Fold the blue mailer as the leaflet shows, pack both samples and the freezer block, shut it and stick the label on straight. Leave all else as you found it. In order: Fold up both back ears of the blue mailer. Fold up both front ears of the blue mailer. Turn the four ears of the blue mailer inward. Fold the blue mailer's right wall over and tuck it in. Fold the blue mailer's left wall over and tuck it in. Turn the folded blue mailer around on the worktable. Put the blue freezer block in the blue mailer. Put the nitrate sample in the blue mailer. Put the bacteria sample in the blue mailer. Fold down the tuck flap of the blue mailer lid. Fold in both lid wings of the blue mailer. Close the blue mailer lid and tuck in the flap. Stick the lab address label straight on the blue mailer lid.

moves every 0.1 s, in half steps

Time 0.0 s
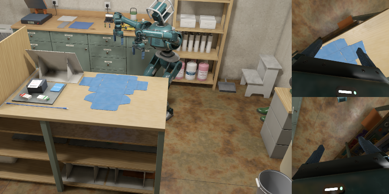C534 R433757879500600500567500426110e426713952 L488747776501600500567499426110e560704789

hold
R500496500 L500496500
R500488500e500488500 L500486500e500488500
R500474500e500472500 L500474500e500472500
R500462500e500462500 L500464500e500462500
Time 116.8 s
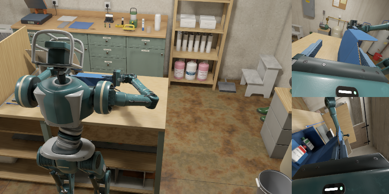C534 R426733657401501510500400510002e511730583 L378741685599500489489500401110e307736618

R503512500543502499500e442608482
R504510502538502500500e430600486
R502508503537500499500e410596492
R501508502536500500512e379596502
R502508503524502501500e396570504
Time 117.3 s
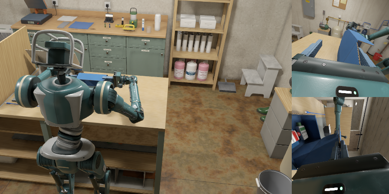C534 R427736657401500510498403476009e489758581 L378741685599500489489500401110e307736618

R502506503e450530501
R501502502e487506500
R500500500500500500540
R501490507474500503540
R501474517438498506540
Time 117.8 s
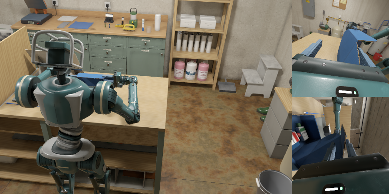C534 R427735659401499511499401489037e483761581 L378740685599500489489500401110e307736618

R503464523418498509540
R507464525412498508540
R518468526415498509540
R531470526418498509540
R547482524422500508540
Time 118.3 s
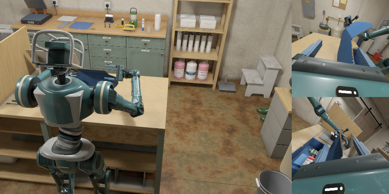C534 R432726666401500511507424564082e488752589 L378741685599500489489500401110e307736618

R556496519424500507533
R542508520422498508500
R520516528418498509500
R502530532422500508500 L502500506
R496544534435500505500 L504500512
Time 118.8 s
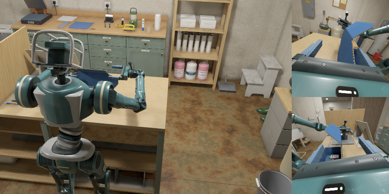C534 R440731673401500511511488599110e492745592 L379740686599500489489500401110e308736619

R489552550460500504500 L507500515e526498513
R479554567484500502500 L508502517e531500514
R480538552497500500500 L506502511499500498500
R491516520 L501500504
R500502503
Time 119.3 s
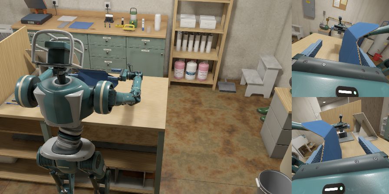C534 R437740684401500511511500599110e483739603 L380741689599500489489500401110e313735621

L502498499
hold
R495500497504500499500 L508500497506500501500
R485498491512500498500 L517498492511500501500
R485498484512500498500 L517498486510500500500
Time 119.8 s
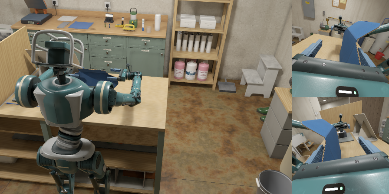C534 R435740682401500511511495599110e483741602 L382740688599501489489505401110e313736621

R489500480 L509500480
R493502478 L504502476
R491500476 L503500475
R491500476 L504500473
R491502476 L504500473
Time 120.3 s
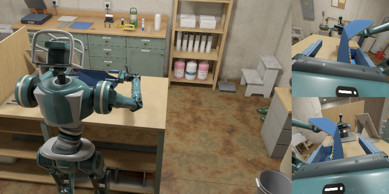C534 R432740676401500511511494599110e486746596 L384741681599501489489506401110e307740616

R491502476500500500500 L506502472
R489502476 L508502471
R489500483 L507500479
R492500493
L506500498
hold
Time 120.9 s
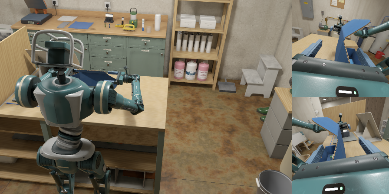C534 R431741672401501511511494599110e488749592 L384741676599501489489506401110e303742612

hold
R487498493496500501500 L513498490494498499500
R476494483488498502496 L523494477489498499497
R468490479490498503500 L532490472490500500500
R466486483496500501493 L533488477496500501491
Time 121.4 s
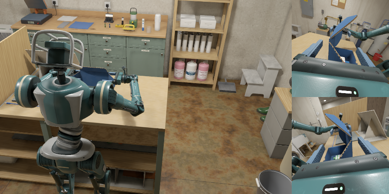C534 R427740669401501510510500599101e489750590 L388740672599501490490500401102e302743610

R466484489 L532486482
R467484493500500500493 L532484485499498498493
R465484497501504502500 L534484488502496499500e500498503
R464484500501506502494 L535484493502494499493
R466484499501508502500e488512497 L533484497502492499500
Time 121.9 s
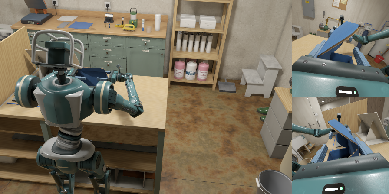C534 R418735668401501513513499599086e487752589 L397735669600500493493501400086e302744610

R467484500503508500500 L532484495503492500500
R473494488513506497500 L526494482513494500500
R482510471526504497500 L514508466526496497500
R490520459534502498500 L505520455535500495500
R494524457537500499500 L500522454537500496500
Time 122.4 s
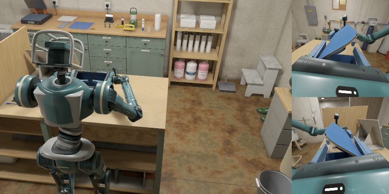C534 R412736661401499517517478596086e486757584 L401737661600499497497522402086e301748606

R495528458536500497500 L496528457536500497500
R496530460536500497500 L498532458536500497500
R497530461529500498500 L496534460530500496500
R496530463520500499500 L497534461520502497500
R496532463514500499500 L497536461514502499500
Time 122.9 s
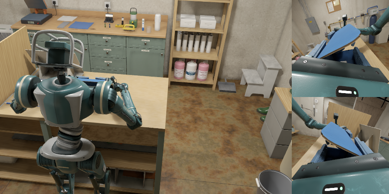C534 R411745650401497517516453587086e486764572 L400745650600497496498547412086e298755596

R497534464513500500500 L496536463512500498500
R497536467513500500500 L497538464512500498500
R495538468512500498500 L497540467512500498500
R526528474509498498500 L493530478507502499500
R569514481505494496500 L486514488502506503500
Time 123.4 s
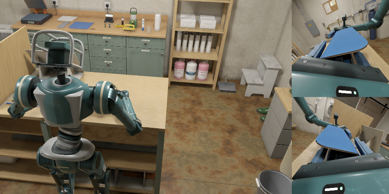C534 R415753641401497515514444582086e486767562 L398753642600497495497556417087e297759587

R594504487501494494500 L488506497
R597500487498494494500
R568476492495502481500
R528446503489516460500
R502428509485526446500
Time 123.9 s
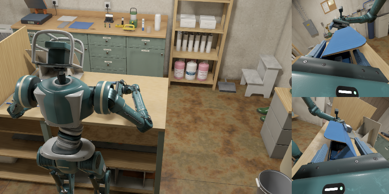C534 R432746640404521520506447584086e502757559 L397754642600499493495556417087e296758587

R490422510485528443489e570408544
R479428509485530443500e543414570
R472442507484530444500e509432595
R461462508484532444500e473444621
R439486510484532441500e436446645
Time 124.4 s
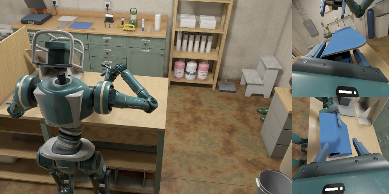C534 R424731642438570537505457590075e509736581 L397754642600499493495556417086e296758587

R423504510486534440500e401440652
R417512507487534442500e380424641
R434512504490526452500e400422602
R469506499496512475500e452452546
L500500500500500500500
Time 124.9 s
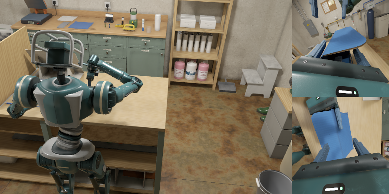C534 R409733644479590539509462592075e485719611 L397754642600499493495556417086e296758587

R504500499498500501500
hold
R498500501
R496512498
R492538493501498502500
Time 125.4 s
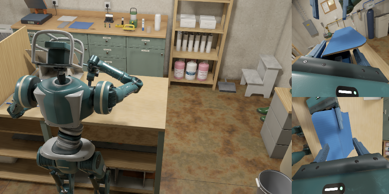C534 R409735644478590539509462592075e485719611 L397754642600499493495556417086e296758587

R491554492
R489552493498498501500
R492544496
R496540501
R497532502 L477500500
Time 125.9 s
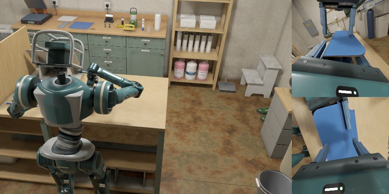C534 R407748643477590538508463593075e487727608 L397754642600499493495556417086e296758587

R498516501 L431500506e462480481
L399500514503502500460e451470480
L397500521507504505460
L427498543518508514460
L474498577537516527460
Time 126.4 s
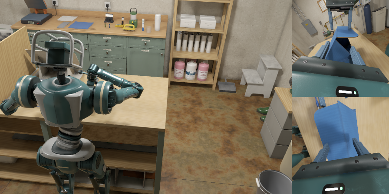C534 R407749643477590538508463592075e487728608 L374754650599507489487564424061e287751586

L508500603548524538460
R501502502 L519502610552526543460
L524504604555524543460
L535514592556524545461
L554528572556524545500
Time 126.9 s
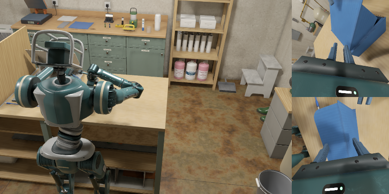C534 R407749643477590538508463593075e487728608 L381756678583553482444577470016e305737617

L577544546556524545500
L587560523551522541500
L585570507540516532500
L571570492526510520500e539510505
L548562477e516518495
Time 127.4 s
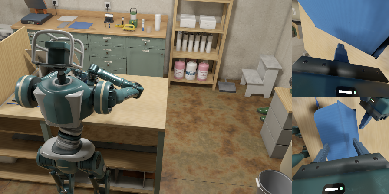C534 R407749643477590538508463593075e487728608 L402772681561579494421562507000e322733625

R501506504 L527544473e501524489
R500518513 L510522484
R499526518501500502495
R502528522 L502504496500500500500
R501526524502500499486
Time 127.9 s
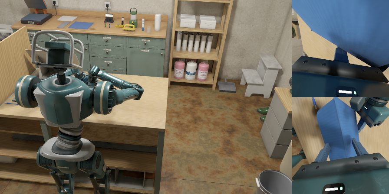C534 R407754646477590538508463593066e487730606 L404776678561579495421561507000e322736624

R501522524
R502520519502500499488
R501520507
R500524497500502500500
R498530488
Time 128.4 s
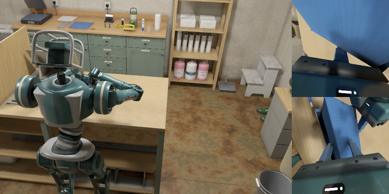C534 R407759648477589539508462592051e487731606 L404776678561579495421561507000e322736624

R499532483498500501512
R499528483
R499526483500500500519 L487486503
R499528483 L459446512
R498532481497500500509 L435414524
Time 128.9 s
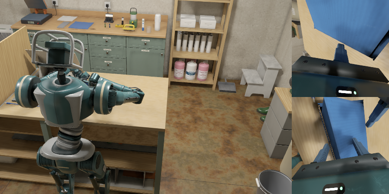C534 R407766644477589539508462592078e489735603 L397769680561579495421562507000e320734624

R498536481497500500500 L429406526
R497540487498500501503 L443424522
R498542488 L472462510
R498534491
R499518496
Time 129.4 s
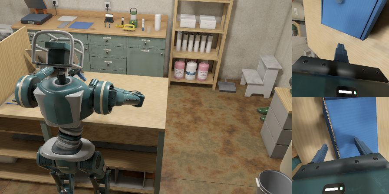C534 R407775642477589540508461592086e489740599 L388756684561579494421562507000e314727625

hold
hold
hold
R500460497 L465502495510510513536
R506414501496498501460 L429502488522520528500
R526406523490494510460 L401500484533528538500e436468484
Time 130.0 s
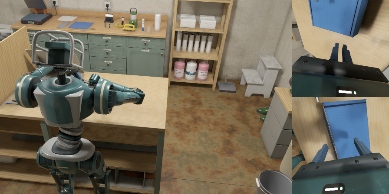C534 R407763642475589538508463593078e490736602 L377756682549587498415549521017e309725624

R549432543485488522460 L388500481537534547500
R566454557482486532460e555484464 L381500482538536551500
R575468566479484535460e544494465 L378498482540536550500
R575476568477482536460 L375496484540536550500
R575476568480484536460 L378494485540536550500
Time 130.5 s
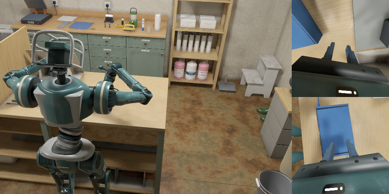C534 R427752659445582515502484599033e501730595 L344755677508597525420492559036e288717614

R575476566480484536462 L381494485537534550500
R571476561480484533500 L384494485537532550500
R545486538489490522500 L384490485539534549500
R516496513 L384490485539536549500
L381486485540534550500
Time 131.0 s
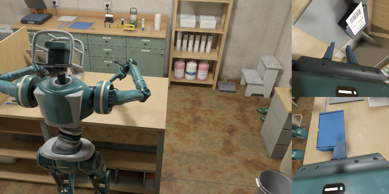C534 R439748669428570501495494600000e498728599 L312753673480577560459437566036e269711592

L385486487540534550500
L402492489539532549500
L421502491535530544500
L446540499521520527500
L465578507
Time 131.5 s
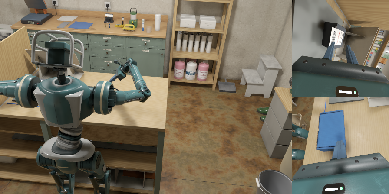C534 R439748669429570501496494600000e498728599 L290757670476549584501414550036e260702569

L483562508501500502500
L495522504
L500502500
hold
hold
hold
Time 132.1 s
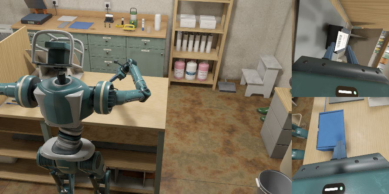C534 R439749669429570501496494600000e498728599 L288763671476548584501413550036e261705571

L500498500
L498498501
hold
hold
hold
L497508515
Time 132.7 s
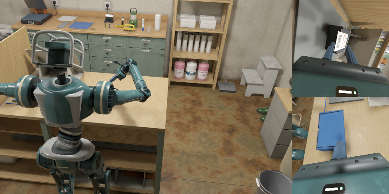C534 R439748669429570501496494600000e498728599 L288763671476548584501413550036e261705571

L495516529
L495520535
L492518532
L496510518
L499502506
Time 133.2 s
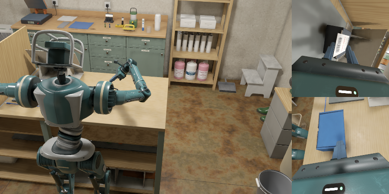C534 R439749669429570501496494600000e498728599 L287767679476548584501413550036e263709576

hold
L500500500500500500464
L500500500
hold
hold
hold
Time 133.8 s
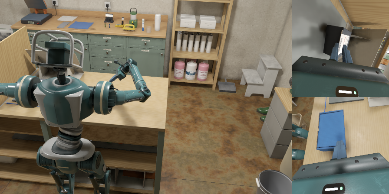C534 R439748669429570501496494600000e498728599 L287767678476548584501414550009e262709576

hold
hold
R498500501
hold
hold
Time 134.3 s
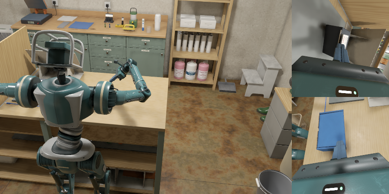C534 R439748669429570501496494600000e498728599 L287766679476548584501413549000e262709576

L499466508
L501426514
L511408517
L527418509
L556448496
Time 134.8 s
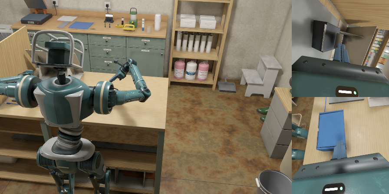C534 R439748669429570501496494600000e498728599 L289749681475548584501413550000e262706575

L582482484502502499500e508506529
L591498476
L593498475503502500500
L594504474
L593502475503502500500
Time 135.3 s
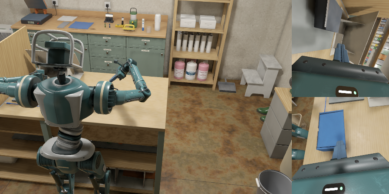C534 R439748669429570501496494600000e498728599 L314747675477547585502413549000e266710586

L593502475
L591502474
L591502474
L593502475503502500500
L593502475e568534566
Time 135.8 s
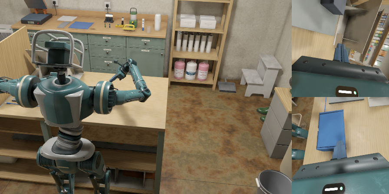C534 R439748669429570501496494600000e498728599 L339747668478545586502412547000e279721603

L593500475
L593500475502500499500
L590502475502502499500
L579502478
L569500481e571512535
